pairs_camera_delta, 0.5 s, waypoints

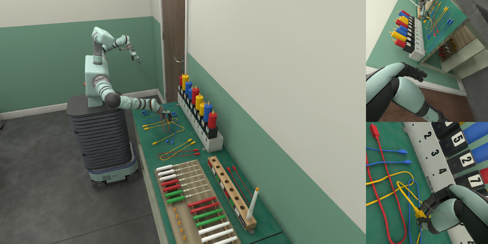R -109 -4 1682, 17 87 46, 80 -39 46, 7, tips 12 29 104, 20 49 105, 5 49 105. L -434 -560 2135, 15 70 70, -68 -44 58, 81, tips 13 10 103, 18 -89 104, 3 -90 105. Base. Camera 1076, 0 -80 -60

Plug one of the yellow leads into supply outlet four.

R: position x=+23 y=-20 z=+23 rotation rx=-0.3 ry=-17.1 rz=-12.5 grip=-7 thumb thumb_x=+2 thumb_y=+17 thumb_z=-7 index index_x=-2 index_y=-8 index_z=-3 middle middle_x=-1 middle_y=-9 middle_z=-5 | L: position x=+0 y=+0 z=+0 | base forward=+0 left=+0 turn_left=+0.0
